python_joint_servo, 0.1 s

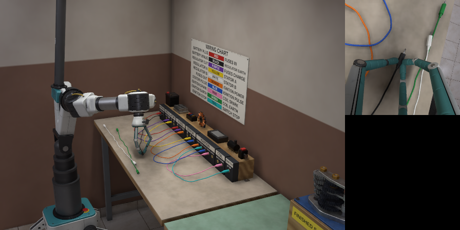R joints 120 57 -123 123 -90 94 81, 372 -299 27, -11 -34 -93, -95 32 0, 4, tips 0 -17 198, 5 2 200, -2 2 198. Torso joints 264. Base. Camera -429 -2183 997, 44 83 -34, 88 -47 0
arm.servo_j([2.094, 0.997, -2.140, 2.153, -1.569, 1.639, 1.419])
arm.gripper.move(0.004)
arm.move_thumb(0.000, -0.017, 0.198)
arm.move_index(0.005, 0.002, 0.200)
arm.move_middle(-0.002, 0.002, 0.198)
torso.move(0.264)
base.move(0.000, 0.000, 0.000)

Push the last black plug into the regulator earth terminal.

arm.servo_j([2.143, 0.959, -2.088, 2.184, -1.549, 1.673, 1.267])
arm.gripper.move(0.019)
arm.move_thumb(0.000, -0.002, 0.194)
arm.move_index(-0.020, -0.011, 0.187)
arm.move_middle(0.019, -0.011, 0.187)
